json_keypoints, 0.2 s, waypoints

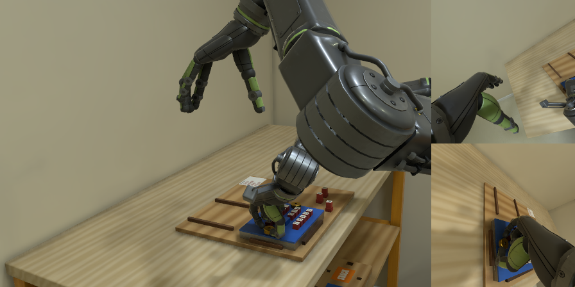R 442 45 36, -2 -14 -99, 80 -60 7, 14, tips 16 27 106, 18 66 109, 7 44 63, -10 42 56, -22 42 51. L 443 255 369, 0 0 -100, -100 0 0, 96, tips 15 12 123, 21 -106 124, 4 -106 125, -13 -107 122, -28 -104 102. Base. Camera 147 936 515, 40 -87 -27, -91 -41 -5
{"right": {"points": [444.7, 62.3, 154.3, 428.4, 55.0, 34.4, 455.3, 34.9, 36.7], "thumb": [15.6, 26.8, 106.5], "index": [18.4, 66.4, 109.2], "middle": [6.6, 44.5, 62.8], "ring": [-10.5, 42.2, 55.9], "little": [-22.1, 42.0, 50.8]}, "left": {"points": [443.1, 255.4, 489.1, 384.8, 255.2, 369.3, 500.8, 255.2, 369.0], "thumb": [15.0, 12.0, 123.1], "index": [21.1, -105.6, 124.2], "middle": [4.0, -106.2, 125.3], "ring": [-12.6, -106.9, 121.5], "little": [-28.2, -104.4, 102.2]}, "base": [0.0, 0.0, 0.000]}

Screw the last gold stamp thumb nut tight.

{"right": {"points": [445.4, 61.2, 153.9, 424.4, 48.2, 35.0, 461.4, 39.2, 35.5], "thumb": [15.3, 24.3, 107.4], "index": [18.2, 68.4, 109.3], "middle": [6.6, 44.0, 63.5], "ring": [-10.7, 42.4, 55.8], "little": [-21.6, 42.0, 50.6]}, "left": {"points": [443.3, 253.7, 489.0, 385.0, 253.6, 369.1, 501.0, 253.6, 368.8]}, "base": [0.1, -0.1, 0.000]}
